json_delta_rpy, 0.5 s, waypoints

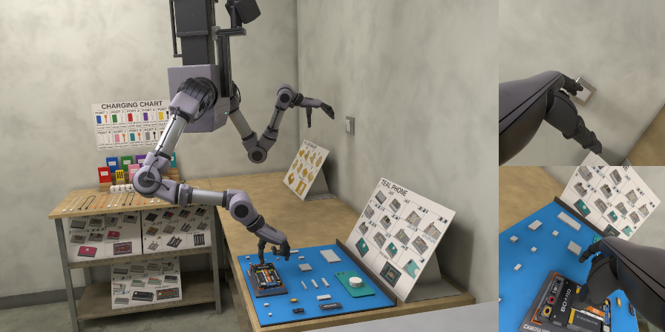R 323 -372 68, -1 0 -100, 97 25 0, 46, tips 15 5 124, 24 88 126, 5 44 74, -11 40 66, -27 38 59. L 480 345 444, 35 24 -91, -93 1 -35, 96, tips 15 12 123, 26 -105 124, 5 -106 125, -16 -106 122, -40 -102 103. Base. Camera 474 -1578 665, -18 96 -22, 98 17 -5

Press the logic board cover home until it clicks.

{"right": {"position": {"x": 3.9, "y": 0.7, "z": -2.0}, "rotation": {"roll": -0.2, "pitch": 0.1, "yaw": 0.0}, "thumb": {"thumb_x": 0.1, "thumb_y": -0.3, "thumb_z": 0.0}, "index": {"index_x": -0.2, "index_y": 0.2, "index_z": 0.0}, "middle": {"middle_x": 0.0, "middle_y": 0.0, "middle_z": 0.4}, "ring": {"ring_x": 0.0, "ring_y": 0.0, "ring_z": -0.5}, "little": {"little_x": 0.0, "little_y": 0.0, "little_z": -1.5}}, "left": {"position": {"x": 0.0, "y": 0.1, "z": -0.2}, "rotation": {"roll": -0.2, "pitch": -0.3, "yaw": 0.1}, "thumb": {"thumb_x": 0.0, "thumb_y": -0.1, "thumb_z": 0.0}, "index": {"index_x": 0.0, "index_y": 0.1, "index_z": 0.0}, "middle": {"middle_x": 0.0, "middle_y": 0.1, "middle_z": 0.0}}, "base": {"forward": 0.1, "left": -0.2, "turn_left": 0.1}}
